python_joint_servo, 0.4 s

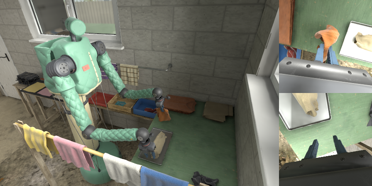R joints 18 7 0 94 7 -97 -90, 808 -312 937, 24 0 -97, 97 0 24, 47. L joints 17 9 -17 103 3 -107 16, 751 185 977, 21 13 -97, 1 -99 -14, 12. Torso joints 944. Base. Camera 1103 -1054 1974, -36 77 -53, 92 39 -6
right.servo_j([0.312, 0.121, 0.008, 1.638, 0.126, -1.695, -1.573])
right.gripper.move(0.047)
left.servo_j([0.302, 0.158, -0.305, 1.802, 0.049, -1.873, 0.284])
left.gripper.move(0.012)
torso.move(0.944)
base.move(0.000, 0.000, 0.000)

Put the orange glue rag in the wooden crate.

right.servo_j([0.314, 0.121, 0.008, 1.632, 0.126, -1.693, -1.573])
left.servo_j([0.305, 0.157, -0.305, 1.798, 0.049, -1.872, 0.284])
left.gripper.move(0.006)
base.move(-0.117, 0.000, 0.000)
